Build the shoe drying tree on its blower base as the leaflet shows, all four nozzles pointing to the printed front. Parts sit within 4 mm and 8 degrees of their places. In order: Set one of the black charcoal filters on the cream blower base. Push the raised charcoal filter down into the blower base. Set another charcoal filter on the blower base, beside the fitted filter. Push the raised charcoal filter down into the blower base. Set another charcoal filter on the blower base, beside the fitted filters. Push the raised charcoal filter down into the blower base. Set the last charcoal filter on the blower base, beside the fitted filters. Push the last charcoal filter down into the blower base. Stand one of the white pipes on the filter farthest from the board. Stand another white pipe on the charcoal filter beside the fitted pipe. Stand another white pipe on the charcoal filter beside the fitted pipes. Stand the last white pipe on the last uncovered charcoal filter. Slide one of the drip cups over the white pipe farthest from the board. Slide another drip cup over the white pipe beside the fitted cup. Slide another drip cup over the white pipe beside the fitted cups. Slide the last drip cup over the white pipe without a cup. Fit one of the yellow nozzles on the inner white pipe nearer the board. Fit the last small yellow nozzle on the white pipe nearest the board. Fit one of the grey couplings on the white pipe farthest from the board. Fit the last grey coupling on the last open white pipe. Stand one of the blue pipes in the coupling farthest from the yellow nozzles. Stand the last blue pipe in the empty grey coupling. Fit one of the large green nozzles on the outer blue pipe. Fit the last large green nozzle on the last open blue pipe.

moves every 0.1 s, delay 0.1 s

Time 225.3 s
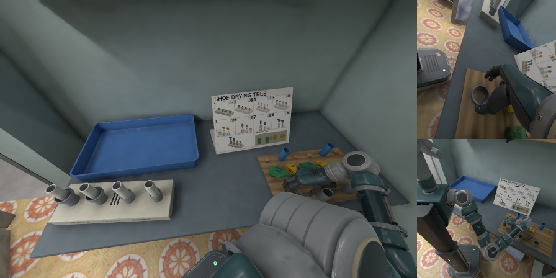C549 R589646309498600493402500520074t515502624i524591626m506591626r490540566l479540559e591606233 E463548

R501519504
R501523504
R500519502
R499511500500500499500
hold
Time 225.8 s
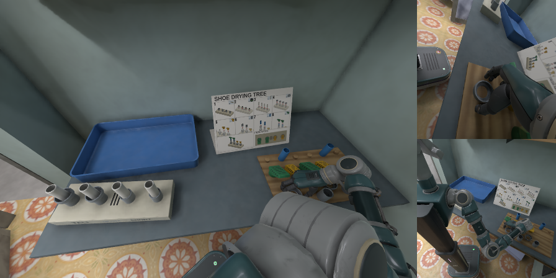C549 R590654310498600493402500520074t515502624i524591626m506591626r490540566l479540559e590608235 E463548

hold
R499500500
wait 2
Rt500506500i500497500m500495500
hold
Ri500497500
Rt500505500i500497500m500495500
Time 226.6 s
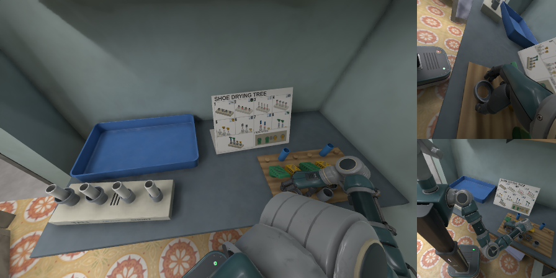C549 R590654310498600493402500520065t515507624i524588626m506588625r490540566l479540559e590608235 E463548

Rt500505500i500497500m500495500
Ri500497500m500495500
Rt500504500i500496500m500495500
Rt500504500m500495500
Rt500504500i500496500m500495500
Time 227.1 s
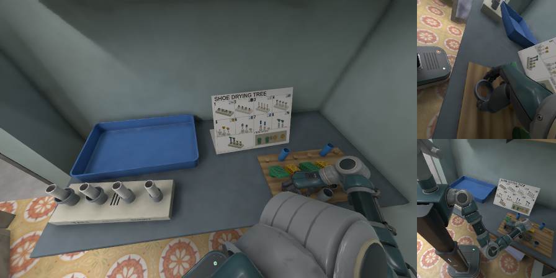C549 R590654310498600493402500520055t515512624i524583626m506582625r490540566l479540559e590608235 E463548

Rt500499500i500496500m501500500
Ri500496500
Rt500503500i500499500m500499500
Rt500510499i499498499m499496499r500500498l500500499
Rt501515498i499496499m499493499r500500497l500500497
R499497500t501515498i499493499m500492499l501500497
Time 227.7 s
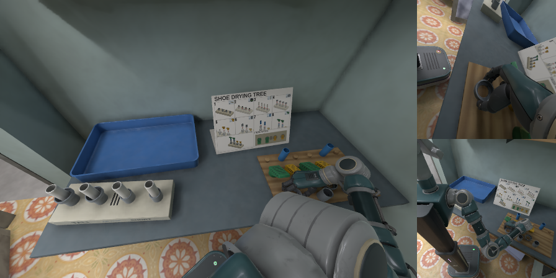C549 R590654310499600493402500520052t515514624i524581625m506581625r490540564l478540558e590608235 E463548

R499490500i500492500m500491499r500500497
R499483500i500492499r500500497l501501498
R499477500t500514498l500500498
R498471501i499493499r500500497l500500498
R497462502l500500498
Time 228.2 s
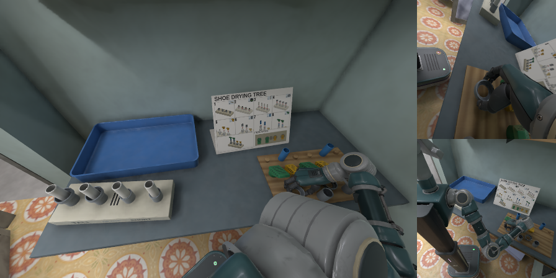C549 R590647310499600493402500520051t515514624i524580625m506581625r490540561l479540555e591606234 E463548

R491456505t501515498r500501497l500501498
R481453510501500500500
R468458517
R458468523501501500500r500501498l500501498
R452480527502502500500
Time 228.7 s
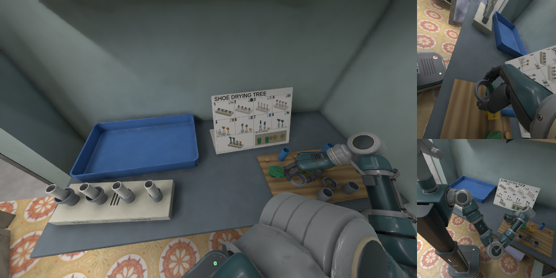C549 R579625316499600495402500521051t515514624i524580625m506581625r490541557l478541552e596603241 E463548

R449490528503502500500
R447496528503502499500r499502499
R447501529503503499500
R447503528504503500500
R447504527504503500500
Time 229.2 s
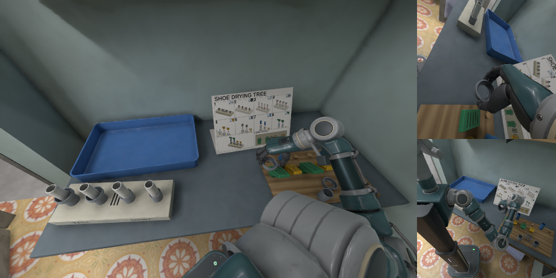C549 R556623329501600499403501525051t515514624i524580625m506581625r490543556l478542551e595605251 E463548

R446503526504502500500
R445503525504502499500
R444503523504502500500
R443502521503502500500
R442501517
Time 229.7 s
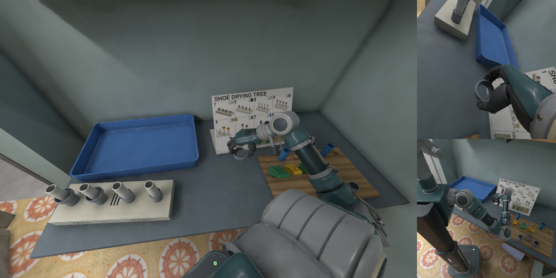C549 R529625341502600505404501528051t515514624i524580625m506581625r490543556l478542551e592607268 E463548

R441499513502501500500
R441497506
R441494497501500501500
R441491488499499501500e473505533
R442489482499498501500e468509530
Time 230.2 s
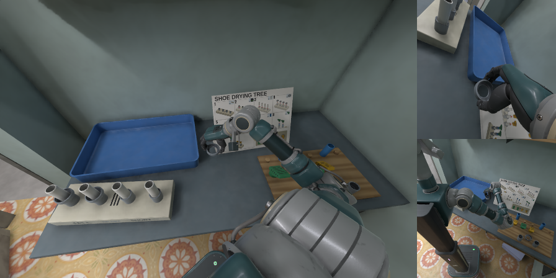C549 R501624344503600506404501530051t515514624i524580625m506581625r490543556l478542551e584605289 E463548

R444488478498498501500e463511527
R446487476497498501500
R447487474497497502500
R448487473497497502500
R448487471497497502500
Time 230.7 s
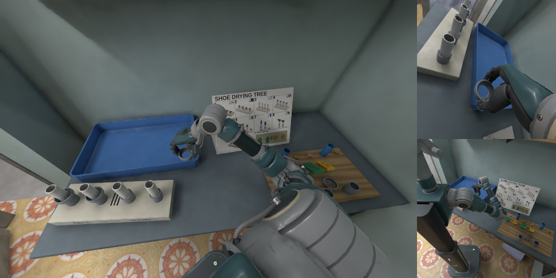C549 R471618332501600501403500526051t515514624i524580625m506581625r490543556l478542551e561611305 E463548

R449486471496497501500e446509514
R450486470496497501500e445508511
R450486470497497501500e445505508
R451486469497498501500
R451485469497498501500
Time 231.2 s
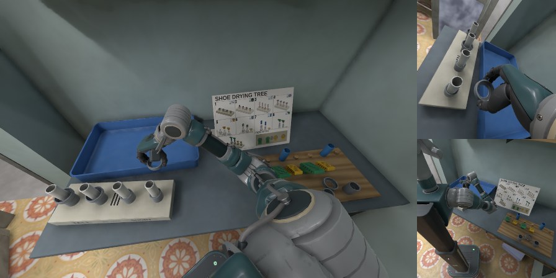C549 R446611318500600496402501522051t515514624i524580625m506580625r490543556l478542551e533614310 E463548

R452486470
R454487472499499501500
R459491475
R465495478
R475503483
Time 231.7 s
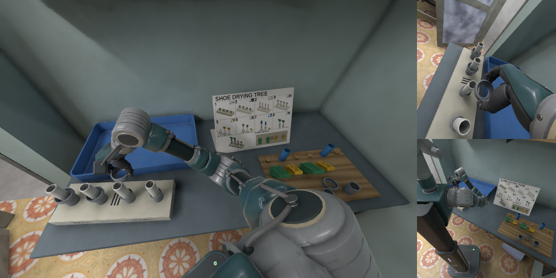C549 R426606306499600493402501520051t515514624i524580625m506580625r490543556l478542551e513611310 E463548

R486511490
R495514495
hold
R500502499
hold
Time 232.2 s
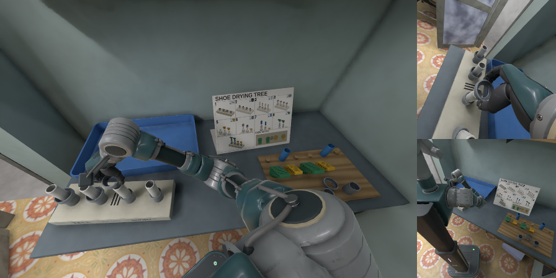C549 R421610303499600493402500520051t515514624i524580625m506580625r490543556l478542551e509613308 E463548

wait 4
R501500497
hold
hold
hold
R501504497502500499500
R502508495504500499500
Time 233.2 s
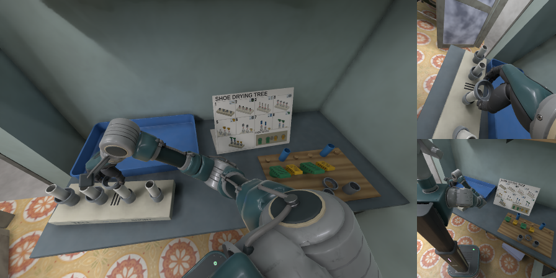C549 R421610303499600493402500520051t515514624i524580625m506580625r490543556l478542551e509613308 E463548

R502511494504500499500
R501510495503500500500
R500510497
R499508499
R499508499
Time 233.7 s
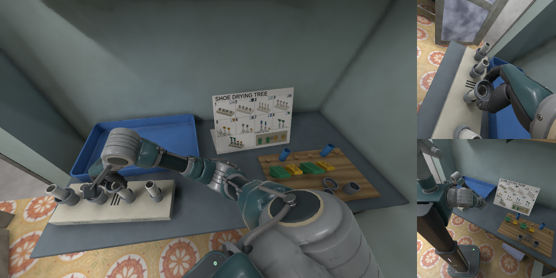C549 R422615301500600498402500520051t515514624i524580625m506580625r490543556l478542551e511614306 E463548

R500508498
R500512498
R500516499
R500521499
R500523499
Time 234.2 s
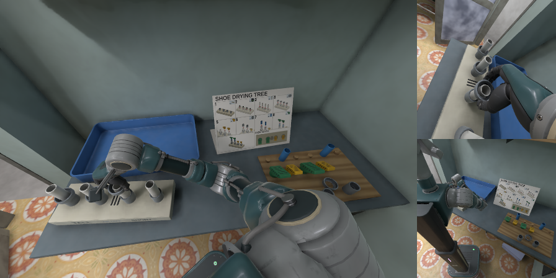C549 R422621301500600498402500520051t515514624i524580625m506581625r490543556l478542551e514617305 E463548

R500522499
R500520499
R500517498
R500515498
R500511498
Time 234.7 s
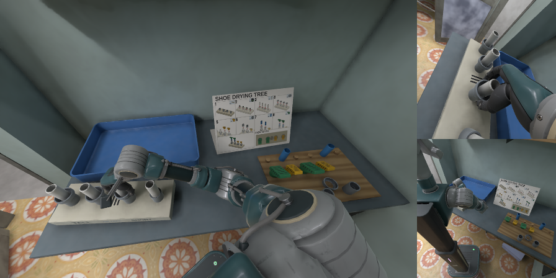C549 R422631301500600498402500520051t515514624i524580625m506581625r490543556l478542551e519620302 E463548

R500508499
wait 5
Rt500508499i500497500m500496499
Rt500501500i500499500m500499500
Rt500499500i500501500m500501500
Rt500499500i500502500m500502500
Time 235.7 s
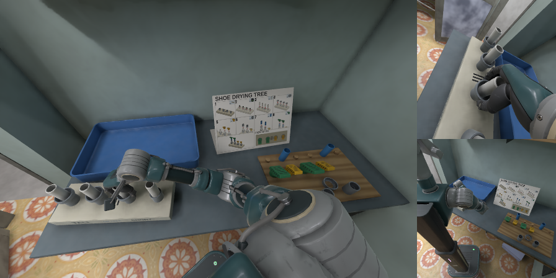C549 R422635302500600498402500520055t515512624i524581625m506582625r490543556l478542551e520621301 E463548

Rt500498500i500502500m500502500
Rt500497500i500503500m500503500
Rt500492500i500508500m500508500r500499504l500499503
Rt500491500i500508500m500508500
Ri500506500r500498507l501498506
Rt500497500r500500504l500499504
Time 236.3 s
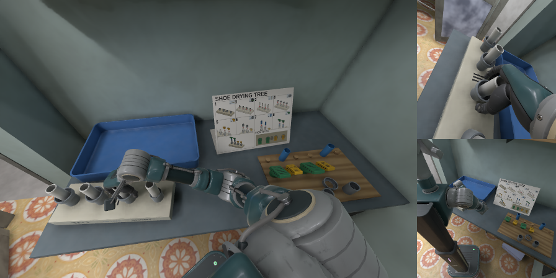C549 R422635302500600498402500520071t515504624i524590625m506590625r490542559l478541553e520621301 E463548

Rr500501503l500500503
Rr500500502l500500502
R500493498r500500502
R500480498
R500465499r500499501l501500501
R500453499r500499501
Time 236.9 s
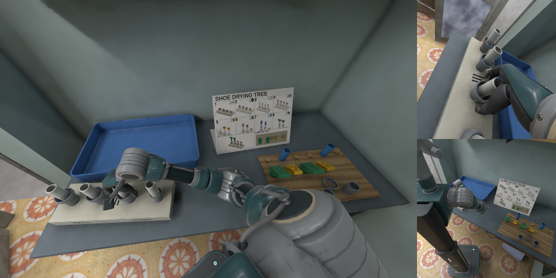C549 R422630301499600498402500520074t515502624i524591625m506591625r490542564l478540558e517619303 E463548

R506449503
R516452512r500499501l500499501
R529464524500501499500
R539478532500503500500e527493514
R544491536500505500500e539498508
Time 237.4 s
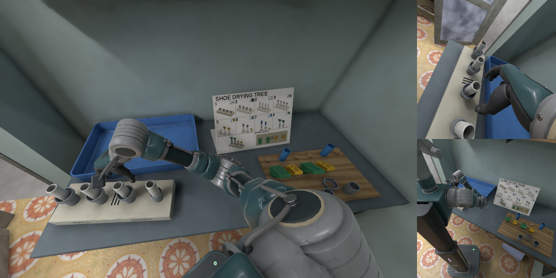C549 R430608308500600498402500521074t515502624i524591625m506591625r490540566l478539560e518612311 E463548

R546498537500508501500e544500504
R545499538500512501500
R545500538500516501500
R544500537499518501500
R544500536499520501500
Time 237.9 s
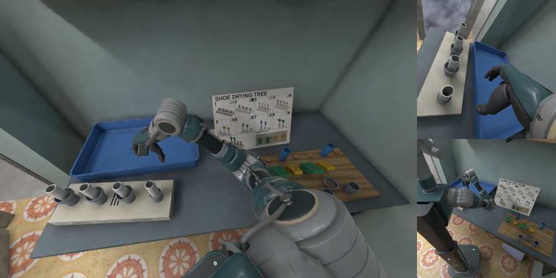C549 R453607328497600498408498540074t515502624i524591625m506591625r490540566l478539560e540611312 E463548

R543500536500521502500
R544500536500521502500
R545501535499520502500
R545501534499520502500e530499487
R546501531499520502500e527500485
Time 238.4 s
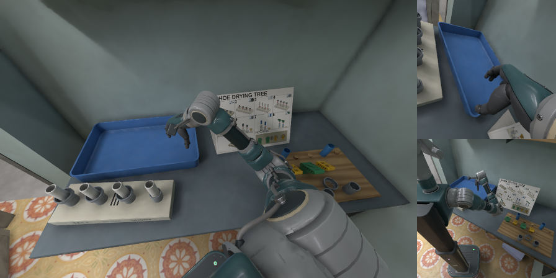C549 R475607346492600498428495569074t515502624i524591625m506591625r490540566l478539560e558610307 E463548

R548501529499521502500
R550502526499521502500
R552502523499520502500
R553503519498520501500
R554503516498521501500
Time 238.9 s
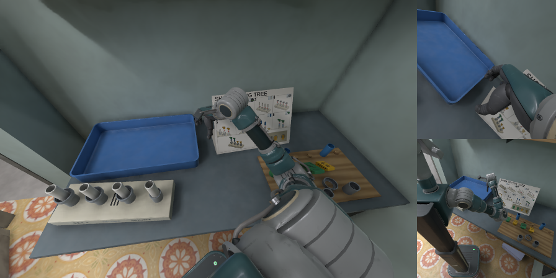C549 R499608360487599500457494590074t515502624i524591625m506591625r490540566l478539560e570610298 E463548

R555504512498521501500
R555504507498520501500
R555505503498520500500
R555505500498520500500
R555505496498521500500
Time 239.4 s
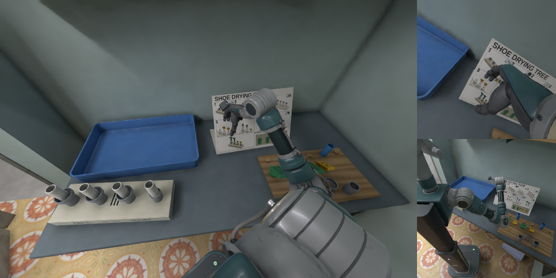C549 R524609366485599501487497599074t515502624i524591625m506591625r490540566l478539560e576612289 E463548

R554505492498521500500
R553506488498521499500
R552507486497520499500
R551507483497520499500
R550506481498520499500
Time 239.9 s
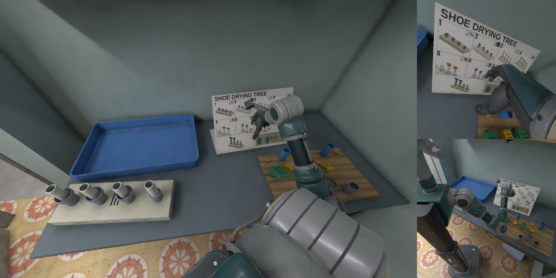C549 R551612362486599503523500597074t515502624i524591625m506591625r490540566l478539560e580615277 E463548

R548507478498521498500
R547507477498521498500
R547507476498520498500
R546507475498520498500
R546507474498520498500
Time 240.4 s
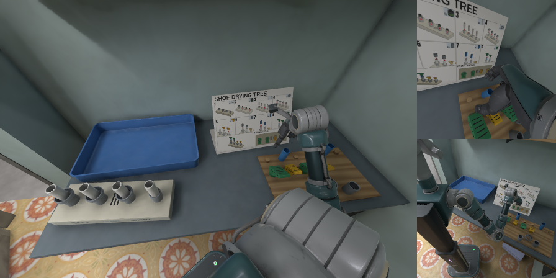C549 R578616351489599505559503581074t515502624i524591625m506591625r490540566l478539560e580619263 E463548

R545507474498521498500
R546507474498521498500
R545507474499520498500
R546507474499520498500
R548508473499520498500e502498484
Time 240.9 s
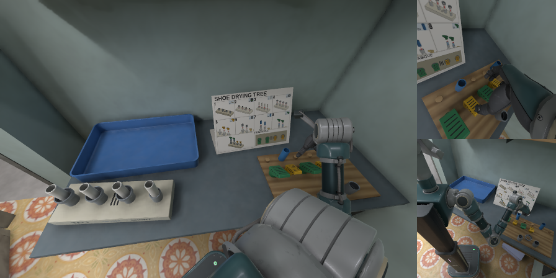C549 R600619340493600506581503558074t515502624i524591625m506591625r490540566l478539560e579620255 E463548

R549510473499518498500e503498484
R549515472499515498500e501499483
R545521474500512498500e497501483
R539527477500508498500
R529532483500504499500
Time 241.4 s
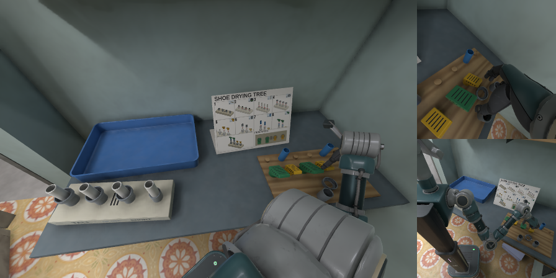C549 R624625327497600506595501532074t515502624i524591625m506591625r490540566l478539560e579620247 E463548

R518535489500502499500
R509532494
R503526498
R499517500
R498508501
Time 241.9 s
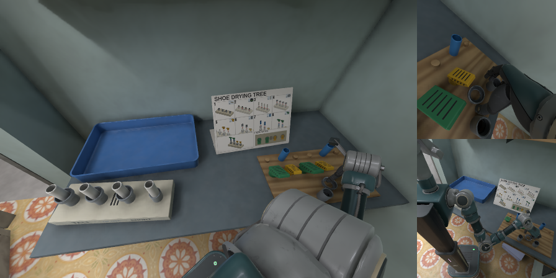C549 R634642322498600507596500529074t515502624i524591625m506591625r490540566l478539560e574623241 E463548

R498502500500500500500
hold
hold
R499499500
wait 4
R498499501
hold
hold
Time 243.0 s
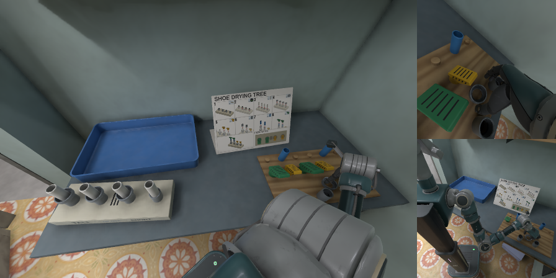C549 R634643322498600507596500529074t515502624i524591625m506591625r490540566l478539560e574623241 E463548

hold
R499507500
R500515499
R499520499
R499519499
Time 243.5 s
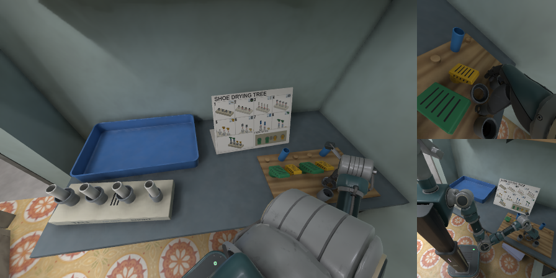C549 R634647322498600507596500528074t515502624i524591625m506591625r490540566l478539560e573624241 E463548

R499516500
R499512500
R499506500
hold
hold
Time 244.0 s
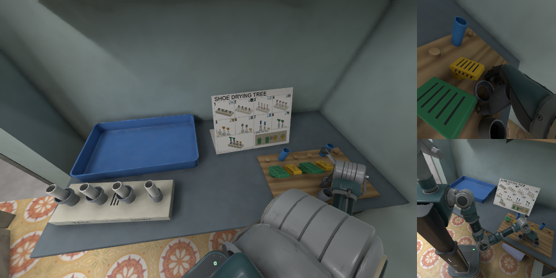C549 R634654322498600507596500529074t515502624i524591625m506591625r490540566l478539560e570625240 E463548

hold
R498500500
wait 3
Rt500506500i500495500m500495500
hold
Rt500506500i500495500m500495500
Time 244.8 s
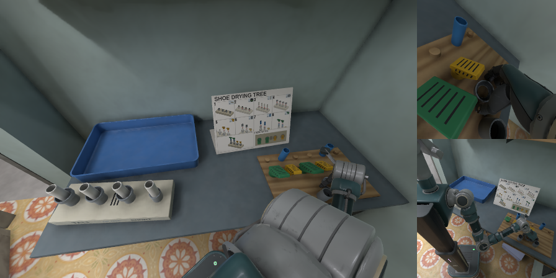C549 R634654322498600507596500529069t515505624i524588625m506590625r490540566l478539560e570625240 E463548

Rt500505500i500495500m500495500
Rt500505500i500495500m500495500
Rt500505500i500495500m500495500
Rt500504500i500495500m500495500
Rt500499500i500499500m500495500
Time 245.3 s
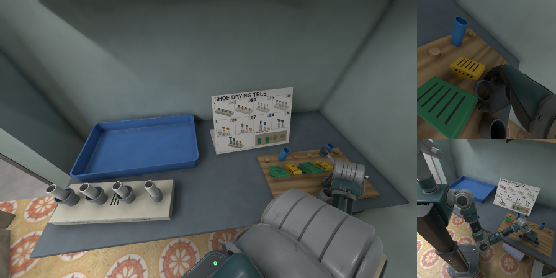C549 R634654322498600507596500529055t515512624i524581625m506583625r490540566l478539560e570625240 E463548

Rt500499500m500495500
Rt500502500i500499500m500499500
Rt500510500i499496500m500498500r500500499l501501499
Rt501516499i499493500m500496499r500500497l501500497
R499496500t501516498i499493499m500495498l501500497
R500490500t501516498i499491499m500493498r500500497l501500497e507496500
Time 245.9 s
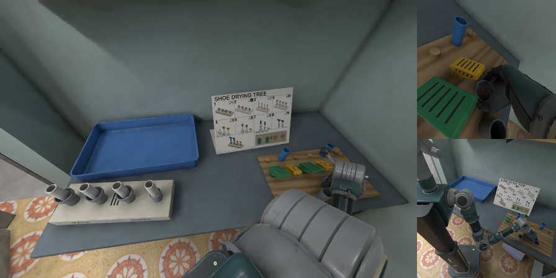C549 R634654322498600507596500529052t515513625i524580626m506580625r490540564l479539558e570625240 E463548

R500482500m500492499r500500497l501501497
R499476499r500500497
R499468500r500500497l500500498
R500460500t500515498r500501497l500500498
R499452502500498500500
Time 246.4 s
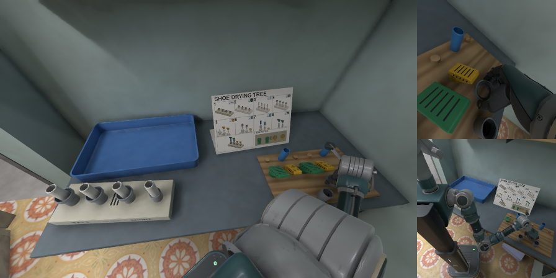C549 R634645322498600507596500528051t515514624i524580625m506580625r490540560l479540554e573623241 E463548

R497445505500495500500
R491446513499491500500r500501498l500501498
R483454525499487501500
R477471535499483502500e520485525
R474489540500481502500t501515498r499501499l500501499e513490521
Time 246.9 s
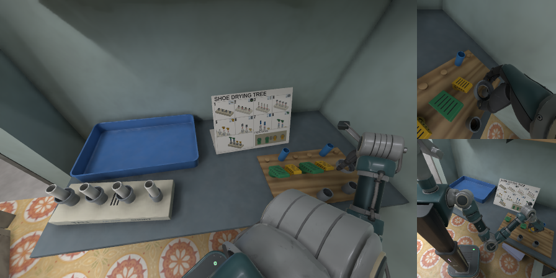C549 R631620327497600506592501539051t515513624i524580625m506580625r490541557l479541552e584617248 E463548

R473503538500480502500
R470509533500480502500
R466509527500479502500
R462508522500479502500
R459505517501479502500
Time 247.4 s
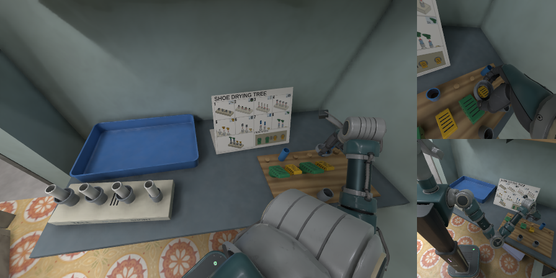C549 R617620344492600502573505568051t515513624i524580625m506580625r490542556l478542551e587614256 E463548

R457503513501480503500
R456502509501480503500
R456502507500480503500
R455501505501480502500
R455500504501480503500e500500501
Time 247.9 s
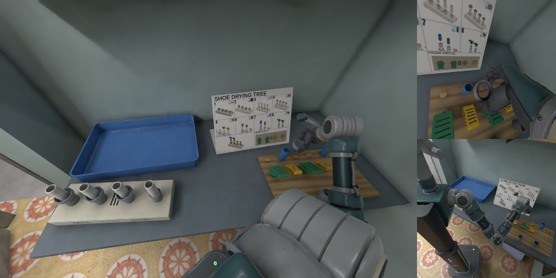C549 R593622351487599498541507591051t515513624i524580625m506580625r490542556l478542551e585615258 E463548

R455500502501479503500
R455499500501479503500
R455498500501480502500
R454498499502480502500
R454498498502480502500
